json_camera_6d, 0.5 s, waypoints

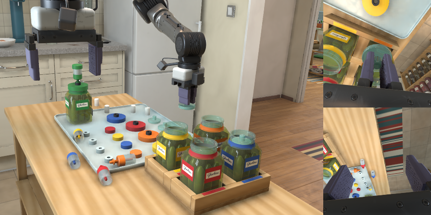R -168 -67 618, -4 95 32, -87 12 -47, 94. L 80 -26 1111, -3 95 32, 72 -20 67, 14. Base. Camera 1330, 4 -95 -32
{"right": {"position": [-0.168, -0.067, 0.618], "rotation": [0.485, 0.296, -0.823, -0.874, 0.120, -0.472], "gripper": 0.094}, "left": {"position": [0.080, -0.026, 1.111], "rotation": [-0.696, -0.253, 0.672, 0.717, -0.201, 0.667], "gripper": 0.014}, "base": [0.000, 0.000, 0.000]}

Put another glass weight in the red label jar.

{"right": {"position": [-0.167, -0.067, 0.618], "rotation": [0.485, 0.296, -0.823, -0.874, 0.121, -0.471], "gripper": 0.094}, "left": {"position": [0.102, -0.003, 0.933], "rotation": [-0.696, -0.253, 0.672, 0.717, -0.193, 0.670], "gripper": 0.009}, "base": [0.000, 0.000, 0.000]}
